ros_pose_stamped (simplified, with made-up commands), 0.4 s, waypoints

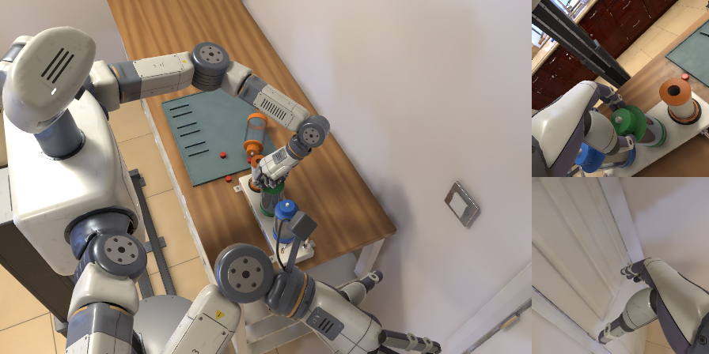R 435 -504 666, 88 0 -48, 6 -99 12, 96, tips 15 -12 123, 21 106 124, 4 106 125, -13 107 122, -28 104 102. L 500 77 184, 0 0 -100, 100 -9 0, 48, tips 16 -15 124, 23 -79 125, 6 -78 125, -10 -40 65, -22 -40 57. Base. Camera 183 -637 1269, 23 54 -81, 93 -37 1
right_pose: {position: {x: 0.4349, y: -0.5040, z: 0.6662}, orientation: {x: 0.859, y: 0.055, z: 0.508, w: 0.035}}
right_gripper: {position: 0.0960}
right_thumb: {thumb_x: 0.0149, thumb_y: -0.0120, thumb_z: 0.1231}
right_index: {index_x: 0.0211, index_y: 0.1056, index_z: 0.1242}
right_middle: {middle_x: 0.0039, middle_y: 0.1063, middle_z: 0.1253}
right_ring: {ring_x: -0.0126, ring_y: 0.1067, ring_z: 0.1216}
right_little: {little_x: -0.0281, little_y: 0.1044, little_z: 0.1022}
left_pose: {position: {x: 0.4998, y: 0.0765, z: 0.1839}, orientation: {x: -0.738, y: -0.675, z: 0.000, w: 0.001}}
left_gripper: {position: 0.0482}
left_thumb: {thumb_x: 0.0161, thumb_y: -0.0153, thumb_z: 0.1244}
left_index: {index_x: 0.0232, index_y: -0.0788, index_z: 0.1254}
left_middle: {middle_x: 0.0061, middle_y: -0.0781, middle_z: 0.1247}
left_ring: {ring_x: -0.0097, ring_y: -0.0404, ring_z: 0.0646}
left_little: {little_x: -0.0216, little_y: -0.0398, little_z: 0.0574}
base: {forward: 0.0000, left: 0.0000, turn_left: 0.000}

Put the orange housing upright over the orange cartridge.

right_pose: {position: {x: 0.4351, y: -0.5040, z: 0.6661}, orientation: {x: 0.859, y: 0.055, z: 0.508, w: 0.035}}
left_pose: {position: {x: 0.5001, y: 0.0764, z: 0.1988}, orientation: {x: -0.738, y: -0.675, z: 0.000, w: 0.001}}
left_gripper: {position: 0.0478}
left_thumb: {thumb_x: 0.0149, thumb_y: -0.0153, thumb_z: 0.1244}
left_index: {index_x: 0.0232, index_y: -0.0786, index_z: 0.1254}
left_middle: {middle_x: 0.0061, middle_y: -0.0780, middle_z: 0.1248}
left_ring: {ring_x: -0.0098, ring_y: -0.0403, ring_z: 0.0655}
left_little: {little_x: -0.0215, little_y: -0.0386, little_z: 0.0599}
